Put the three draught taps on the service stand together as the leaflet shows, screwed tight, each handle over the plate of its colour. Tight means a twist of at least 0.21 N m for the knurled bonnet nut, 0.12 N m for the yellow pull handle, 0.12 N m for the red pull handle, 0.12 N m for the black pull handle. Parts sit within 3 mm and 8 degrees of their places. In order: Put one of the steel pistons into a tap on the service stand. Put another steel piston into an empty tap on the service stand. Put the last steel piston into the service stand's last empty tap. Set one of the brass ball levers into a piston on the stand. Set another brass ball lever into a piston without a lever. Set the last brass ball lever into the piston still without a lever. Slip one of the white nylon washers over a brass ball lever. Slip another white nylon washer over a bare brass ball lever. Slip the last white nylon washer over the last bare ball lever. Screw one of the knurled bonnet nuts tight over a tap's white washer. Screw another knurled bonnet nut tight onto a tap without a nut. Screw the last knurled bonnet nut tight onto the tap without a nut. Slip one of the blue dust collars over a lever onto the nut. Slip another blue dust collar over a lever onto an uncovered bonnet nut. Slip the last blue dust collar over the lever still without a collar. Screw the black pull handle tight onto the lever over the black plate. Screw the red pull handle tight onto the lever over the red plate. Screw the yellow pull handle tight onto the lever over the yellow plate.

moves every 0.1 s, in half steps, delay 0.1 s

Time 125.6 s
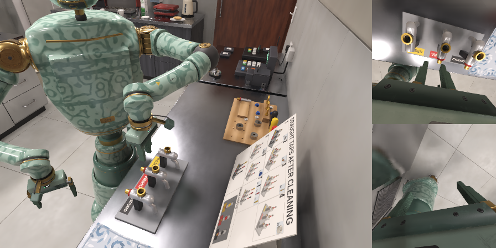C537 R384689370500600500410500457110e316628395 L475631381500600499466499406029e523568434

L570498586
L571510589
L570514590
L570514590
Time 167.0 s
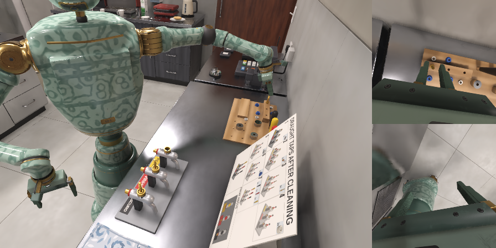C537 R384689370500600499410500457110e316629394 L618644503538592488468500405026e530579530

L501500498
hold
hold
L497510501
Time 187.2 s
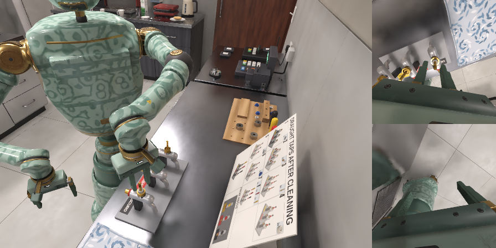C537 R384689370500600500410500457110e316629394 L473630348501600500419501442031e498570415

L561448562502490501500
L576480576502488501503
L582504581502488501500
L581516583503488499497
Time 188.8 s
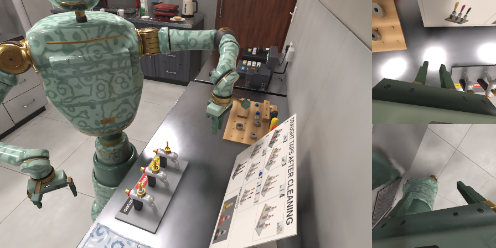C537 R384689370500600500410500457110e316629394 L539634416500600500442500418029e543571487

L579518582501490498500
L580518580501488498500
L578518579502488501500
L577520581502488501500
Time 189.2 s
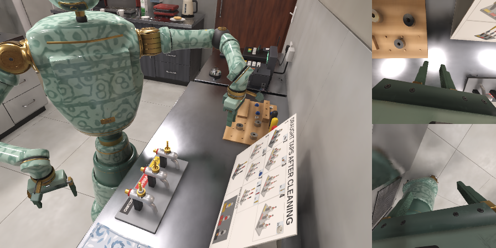C537 R384689370500600500410500457110e316629394 L555638433500600500449500414029e541574503

L577518581501488498500
L579518582501488498500
L580518580501488498500
L580518580500488500500
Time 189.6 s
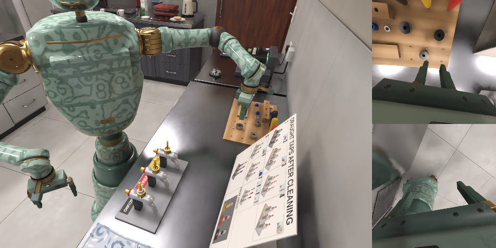C537 R384689370500600500410500457110e316629394 L572642451500600501457501410029e539575513

L578518579500488500500
L578522579501490498500
L577528578499490497500
L569540571499490497500
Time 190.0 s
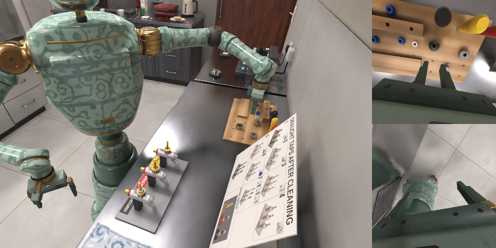C537 R384689370500600499410500457110e316629394 L587647466499600501463500407029e538576515

L557552557501492498500
L540554538501494498500
L520546517
L506530506
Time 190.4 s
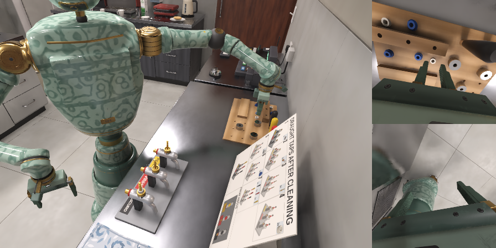C537 R384689370500600500410500457110e316629394 L597658477499600501469500405029e539578511

L500514500
hold
hold
hold
hold
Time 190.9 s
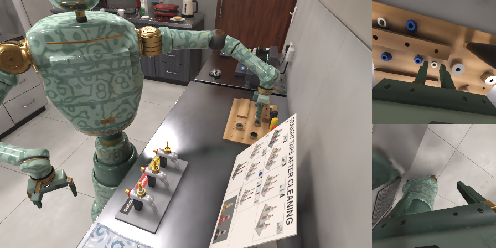C537 R384689370500600499410500457110e316629394 L597660477500600501468501405029e539578510

L498498499
L498500496
hold
hold
hold
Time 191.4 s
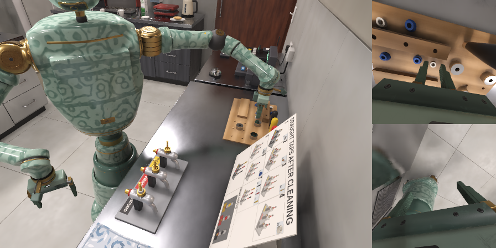C537 R384689370500600500410500457110e316629394 L597660477500600501469501405029e539578510

L498508503
L497516505
L498518503
L497516501
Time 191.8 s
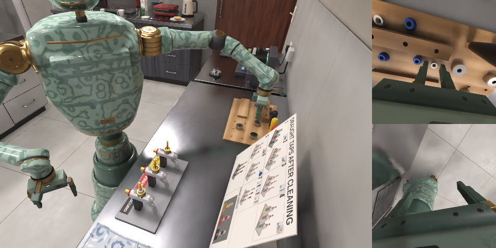C537 R384689370500600500410500457110e316629394 L597662477500600501469501405029e539578510

L498510499
L500502500
hold
L499498502500498500483
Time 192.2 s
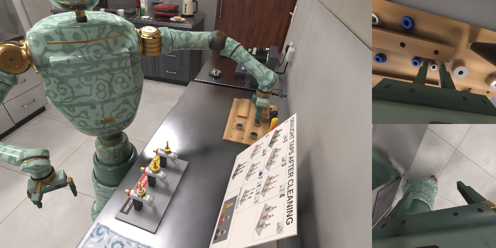C537 R384689370500600500410500457110e316629394 L597664477500600501468501405029e540579509

hold
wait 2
L500498500500500500496
L500488500
L500478500
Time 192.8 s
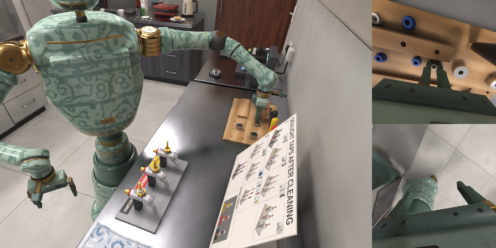C537 R384689370500600500410500457110e316629394 L597664477500600501469501405015e540579509

L500476500
L499480502
L499488502
hold
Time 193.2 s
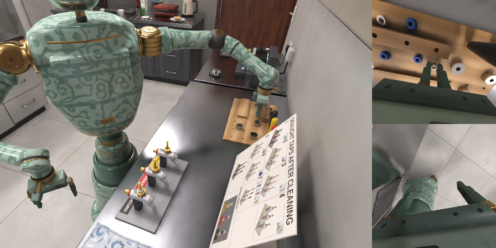C537 R384689370500600500410500457110e316629394 L597659478500600501469501405015e539578511

hold
L492484493
L482470483
L459466464
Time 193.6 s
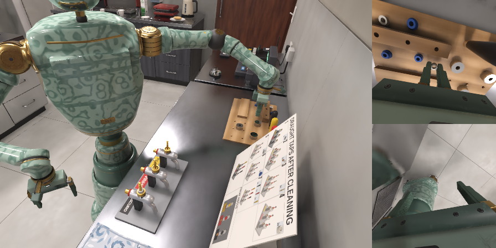C537 R384689370500600500410500457110e316629394 L596657476500600501469501405015e538577513

L438472444
L425476434
L421476430
L419476429
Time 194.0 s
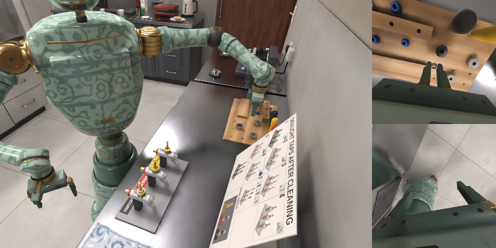C537 R384689370500600500410500457110e316629394 L583651465501600501469501405015e537576516

L419478429
L419478429
L419478429
L419478429
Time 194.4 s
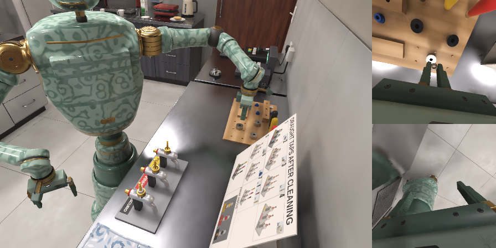C537 R384689370500600499410500457110e316629394 L567646449501600501469501405015e539576513

L419476429
L421476430
L421476430e515492444
L421478430
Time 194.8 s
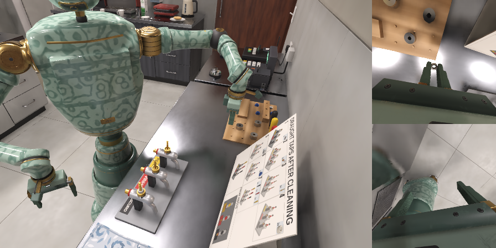C537 R384689370500600499410500457110e316629394 L550641434501600501469501405015e542576502

L422476428
L421478430
L421476430
L421476430
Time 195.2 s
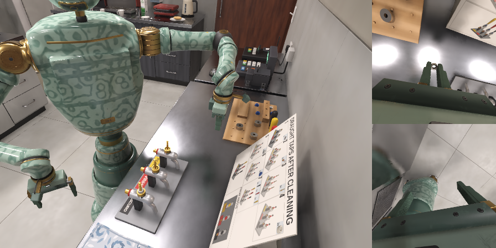C537 R384689370500600499410500457110e316629394 L533637418501600501469501405015e543574486

L421476430
L421476430
L423476431
L423476431
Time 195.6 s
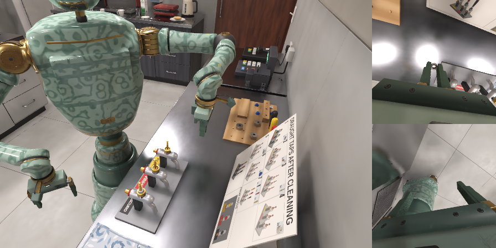C537 R384689370500600499410500457110e316629394 L517632403500600501469501405015e541570467

L421476430
L421476430
L421476430
L421476430
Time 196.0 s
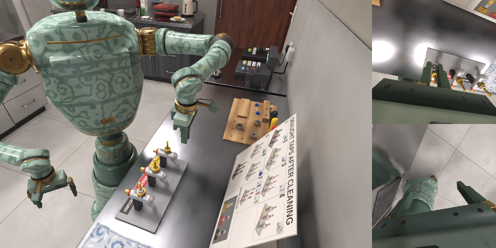C537 R384689370500600499410500457110e316629394 L500627388500600501469501405015e533566448

L422478432
L428482436
L438488444
L460502462
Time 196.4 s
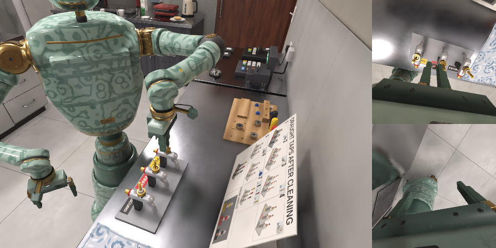C537 R384689370500600499410500457110e316629394 L485623373500600501469501405015e521563432

L479514481
L494512494
L500504500
hold
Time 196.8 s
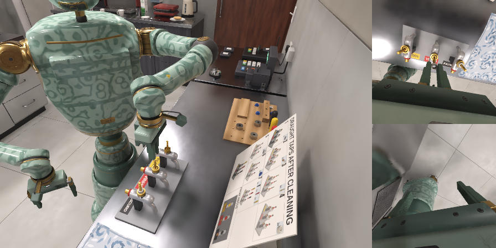C537 R384689370500600500410500457110e316629394 L480625369500600501469501405015e518564430

hold
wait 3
L501500503
hold
hold
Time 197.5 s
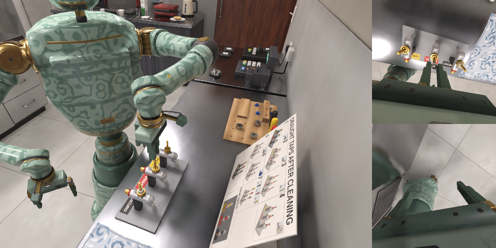C537 R384689370500600500410500457110e316629394 L481625369500600500469500405015e519564430

hold
L500508500501502498500
L498520499
L497522501
L500518500
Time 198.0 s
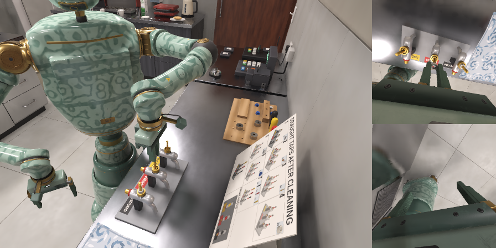C537 R384689370500600500410500457110e316629394 L480628369501600501468501405015e518566429

L502520501
L501526503
L499532502
L500536500
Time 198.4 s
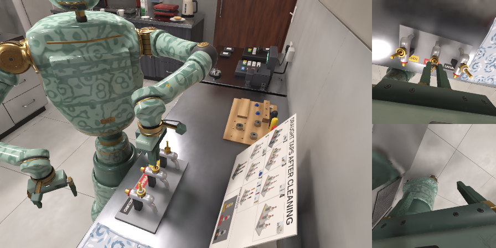C537 R384689370500600500410500457110e316629394 L480633369501600501469501405015e518569429

L500530500
L500520500
hold
hold
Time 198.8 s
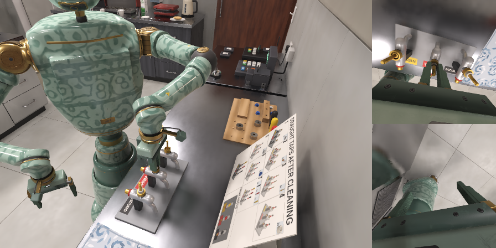C537 R384689370500600500410500457110e316629394 L481638369501600501468501405015e518572429

hold
L501500503500500500516
hold
hold
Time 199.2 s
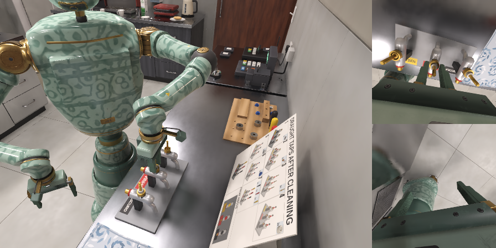C537 R384689370500600500410500457110e316629394 L481639369501600501468501405031e518572429

L500498500
L500488500
L500470500
L505446508
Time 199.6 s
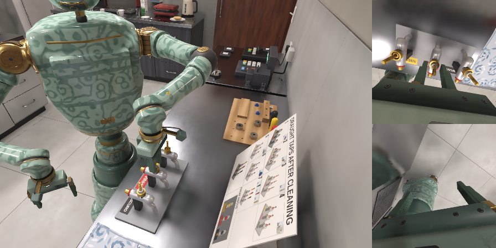C537 R384689370500600500410500457110e316629394 L481636369501600501468501405031e519571429

L513422517500498500500
L530422536500496500500
L549440559500494500500
L563468575502494501500
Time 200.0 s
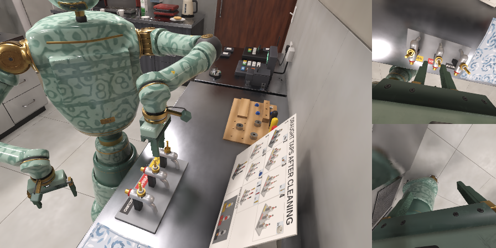C537 R384689370500600500410500457110e316629394 L485622375501600500470500405031e522563433

L570492581502492501500
L571508584502492501500
L571512584502492501500
L571512584503492499500
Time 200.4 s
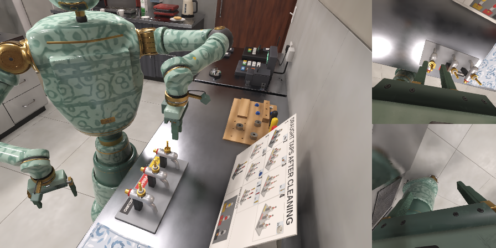C537 R384689370500600500410500457110e316629394 L501621394500600500476500403031e536562456

L573514585503492499500
L572514587501494498500
L570514586500494500500
L571514584502492501500
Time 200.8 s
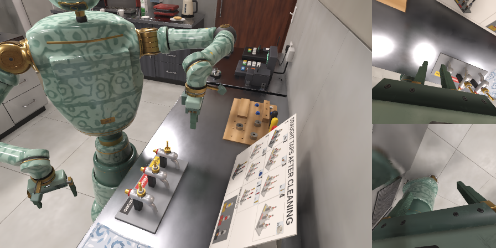C537 R384689370500600500410500457110e316629394 L516624412500600499481499402031e542566479

L571514584503492499500
L573514585503492499500
L570512586501492498500
L572512587500492500500
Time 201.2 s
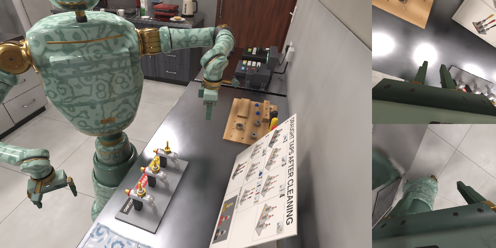C537 R384689370500600500410500457110e316629394 L531626429500600500487500401031e542571501

L571514584500492500500
L571514584503492499500
L571514584503492499500
L571512584501492498500
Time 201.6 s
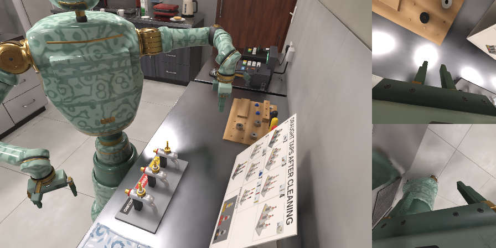C537 R384689370500600500410500457110e316629394 L543629445500600500492500400031e538574515

L571512584501492498500
L571512584501492498500e467518552
L571512584500494500500e472518544
L567514579500494500500e475516534
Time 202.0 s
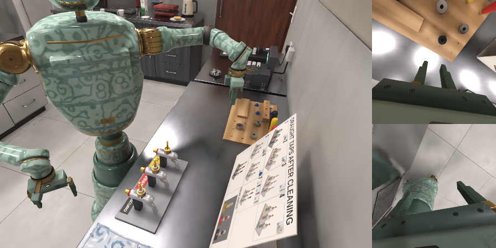C537 R384689370500600500410500457110e316629394 L558631463500600500498500400031e531578528

L560516571501494498500e479514527
L545520553501494498500
L527524530
L511520513
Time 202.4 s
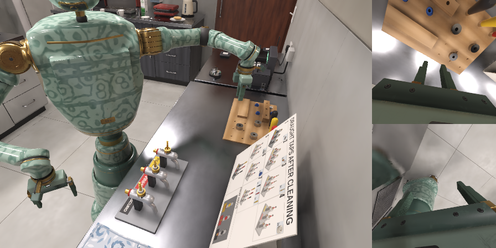C537 R384689370500600499410500457110e316629394 L570636477500600500502500400031e526581534

L504508505
hold
hold
hold
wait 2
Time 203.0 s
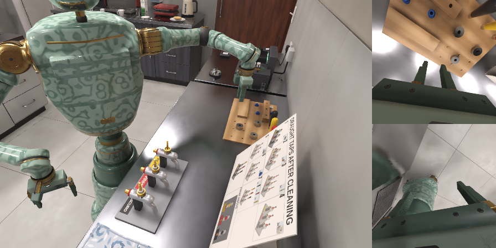C537 R384689370500600499410500457110e316629394 L570637477500600500502500400031e526581534

L498500499
hold
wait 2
B499501498
B494504494
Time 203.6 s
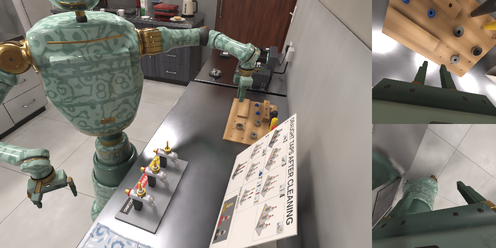C537 R384689370500600500410500457110e316629394 L570637477500600500502500400031e526581534

B487508488
B481512482
B475516476
B470520471
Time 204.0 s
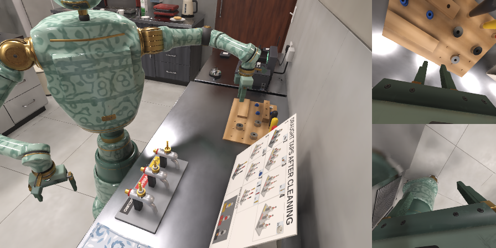C537 R380689380500600500408500462110e313629408 L571637478500600500496500400031e531581537

B466523466
B463525463
B461526462
B460527461
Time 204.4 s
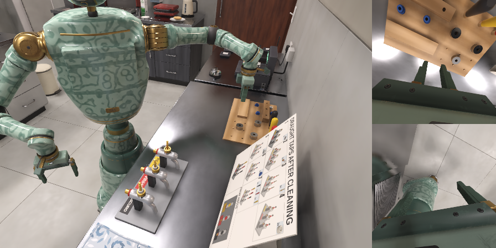C537 R374689398500600500405500470110e311629429 L574637478500600500487500401031e537581540

B460527461
B462526463
B465524465
B468521469
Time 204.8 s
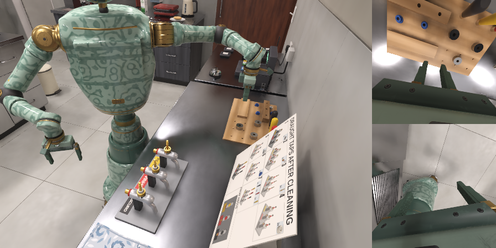C537 R370689425500600499402500482110e310629466 L578637479500600500475500403031e550581545

B473517474
B479514480
B485510486
B492505492
